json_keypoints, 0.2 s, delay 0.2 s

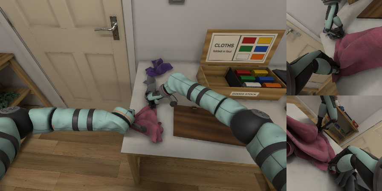R 593 4 13, 0 0 -100, 16 99 0, 0, tips 12 34 105, 18 42 105, 2 40 105. L 487 98 13, 0 0 -100, -100 -2 0, 0, tips 13 -37 105, 19 -45 106, 4 -35 104. Base. Head 5 38. Camera 158 8 563, 68 7 -73, 9 -100 -1
{"right": {"points": [593.4, 4.5, 132.7, 591.6, -5.4, 12.7, 594.8, 14.3, 12.7], "thumb": [12.3, 33.9, 105.0], "index": [18.1, 42.0, 105.5], "middle": [1.9, 39.9, 104.6]}, "left": {"points": [487.0, 98.0, 133.1, 477.2, 97.7, 13.0, 497.2, 98.2, 13.1], "thumb": [12.6, -36.5, 105.3], "index": [18.6, -44.9, 106.3], "middle": [4.3, -35.3, 103.7]}, "base": [0.0, 0.0, 0.000], "head": [0.088, 0.664]}

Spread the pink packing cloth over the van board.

{"right": {"points": [594.3, 3.6, 136.5, 592.5, -6.3, 16.5, 595.7, 13.4, 16.5], "thumb": [16.4, 62.8, 90.0], "index": [15.3, 21.9, 95.6], "middle": [3.8, 33.4, 100.9]}, "left": {"points": [487.7, 98.2, 137.2, 477.5, 98.1, 17.2, 497.5, 98.5, 17.1], "thumb": [16.1, -66.3, 90.6], "index": [15.4, -22.7, 95.2], "middle": [4.1, -29.6, 99.8]}, "base": [0.0, 0.1, 0.000]}
